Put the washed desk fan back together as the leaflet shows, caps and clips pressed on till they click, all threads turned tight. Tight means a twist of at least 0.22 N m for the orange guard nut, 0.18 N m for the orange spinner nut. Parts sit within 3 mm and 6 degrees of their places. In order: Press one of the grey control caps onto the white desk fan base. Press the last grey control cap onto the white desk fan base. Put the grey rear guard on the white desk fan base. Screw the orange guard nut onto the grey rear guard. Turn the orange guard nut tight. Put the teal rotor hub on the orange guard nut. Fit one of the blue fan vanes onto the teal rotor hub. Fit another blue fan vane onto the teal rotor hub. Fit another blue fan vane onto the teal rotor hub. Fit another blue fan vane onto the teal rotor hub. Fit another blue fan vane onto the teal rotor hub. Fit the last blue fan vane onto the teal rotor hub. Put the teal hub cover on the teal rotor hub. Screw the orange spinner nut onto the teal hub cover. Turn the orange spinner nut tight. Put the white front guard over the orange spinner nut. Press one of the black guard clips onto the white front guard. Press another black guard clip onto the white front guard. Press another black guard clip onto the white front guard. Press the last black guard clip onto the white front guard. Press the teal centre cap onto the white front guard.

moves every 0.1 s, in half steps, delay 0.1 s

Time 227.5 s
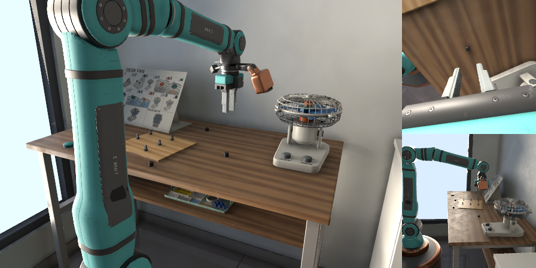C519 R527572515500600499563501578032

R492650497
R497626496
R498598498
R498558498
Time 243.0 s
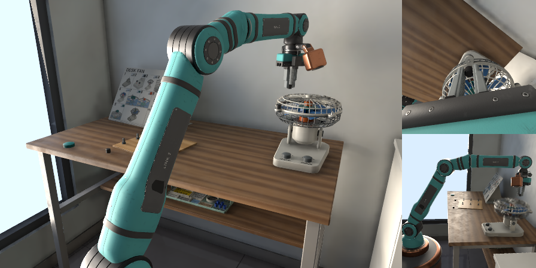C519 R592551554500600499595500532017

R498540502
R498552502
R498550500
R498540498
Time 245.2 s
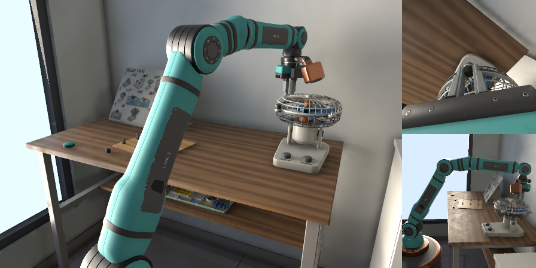C519 R592562555501600499595500532017

hold
R498496498500500500500
R498484498
R496460497
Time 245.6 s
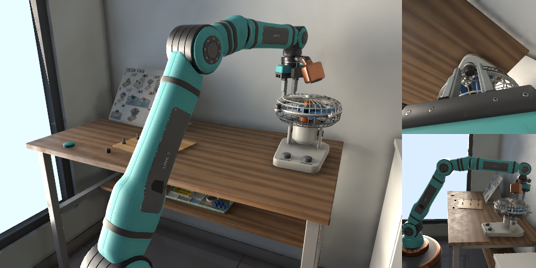C519 R592562555500600500595500532032

R477438489
R443426472500498500500
R403434455
R371450439
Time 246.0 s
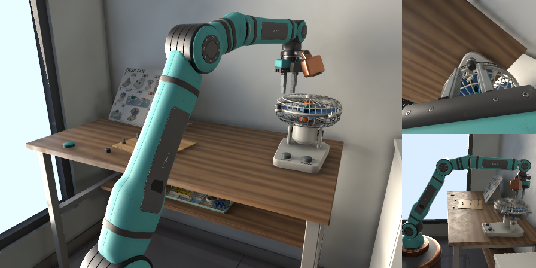C519 R588554553500600500595500532032

R354472430500498500500
R344490425
R341498423500498500500
R341502423
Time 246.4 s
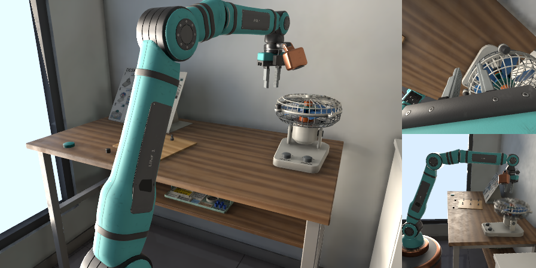C519 R566550542500600500594500533032

R339502422500498500500
R338504424
R339504422
R338504424
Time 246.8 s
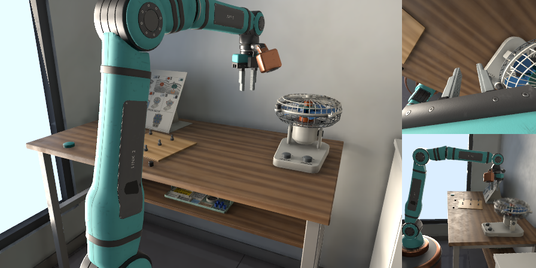C519 R540550531501600500594499534032

R341502423500498502500
R341502423
R341502423
R339504422500498502500
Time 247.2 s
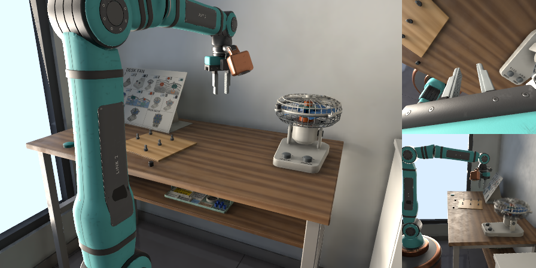C519 R515551519500600500594500534032

R338504424
R340504425
R342508425500498500500
R342516425
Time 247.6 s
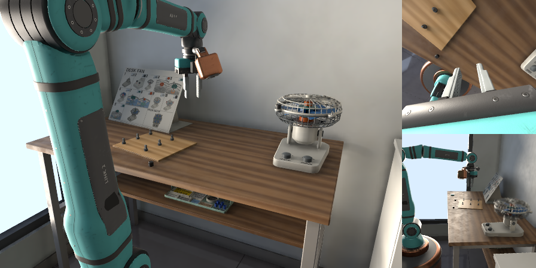C519 R490552507500600500594500535032

R350538428500496502500
R363568434
R390602447
R424632462500498502500
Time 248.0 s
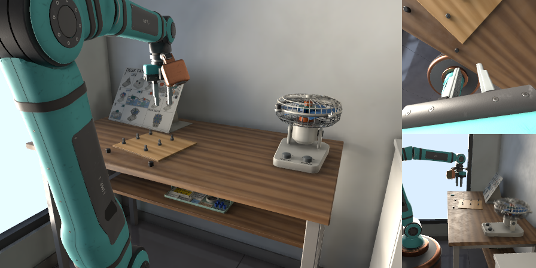C519 R467559496501600500593499536032

R454652478
R479662489
R491650495500498502500
R497624496
